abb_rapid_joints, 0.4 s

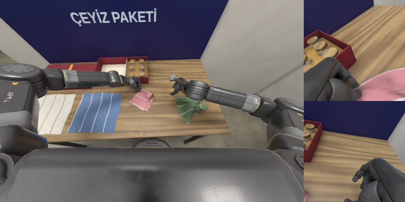R joints 53 50 -75 128 22 -77 105, 422 -128 112, 12 36 -93, 94 -34 -1, 25, tips 15 19 124, 16 74 125, 6 43 75, -10 40 66, -21 39 59. L joints 80 38 -115 91 60 -18 57, 492 87 22, -14 -31 -94, -91 41 0, 0, tips 15 -37 125, 17 -52 126, 6 -45 63, -10 -43 56, -22 -41 51. Torso joints 340. Base. Head 0 60. Camera 65 0 614, 49 0 -87, 0 -100 0
T_ROB_R: MoveAbsJ [52.6,50.0,-75.2,127.9,22.5,-76.8,105.3], vmax, fine, tool0;
T_ROB_R: g_MoveTo 24.6;
T_ROB_R: Set_thumb [15.2,19.1,124.1];
T_ROB_R: Set_index [15.5,74.0,125.3];
T_ROB_R: Set_middle [6.1,43.5,74.7];
T_ROB_R: Set_ring [-9.8,39.8,65.8];
T_ROB_R: Set_little [-21.4,39.0,59.1];
T_ROB_L: MoveAbsJ [79.7,38.1,-115.0,91.1,59.7,-18.4,56.5], vmax, fine, tool0;
T_ROB_L: g_MoveTo 0.0;
T_ROB_L: Set_thumb [14.8,-37.3,125.2];
T_ROB_L: Set_index [16.5,-51.7,125.7];
T_ROB_L: Set_middle [6.4,-44.7,62.8];
T_ROB_L: Set_ring [-10.0,-43.0,55.8];
T_ROB_L: Set_little [-21.7,-41.3,50.8];
Set_torso [339.6];
Set_base [0.0,0.0,0.0];
Set_head [0.0,59.9];

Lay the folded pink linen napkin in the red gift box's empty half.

T_ROB_R: MoveAbsJ [51.7,44.2,-75.7,126.4,19.4,-81.3,108.1], vmax, fine, tool0;
T_ROB_R: g_MoveTo 33.6;
T_ROB_R: Set_thumb [15.2,13.1,124.2];
T_ROB_R: Set_index [15.5,80.0,125.3];
T_ROB_R: Set_middle [6.1,43.5,74.8];
T_ROB_R: Set_ring [-9.8,39.7,65.8];
T_ROB_R: Set_little [-21.3,39.3,59.0];
T_ROB_L: MoveAbsJ [79.7,38.1,-115.1,91.0,59.8,-18.3,56.5], vmax, fine, tool0;
T_ROB_L: Set_thumb [16.9,-61.0,116.2];
T_ROB_L: Set_index [21.1,-28.4,115.6];
T_ROB_L: Set_middle [6.4,-44.7,62.7];
T_ROB_L: Set_ring [-10.2,-43.3,55.6];
T_ROB_L: Set_little [-21.2,-41.1,51.0];
Set_base [0.1,0.1,0.0];
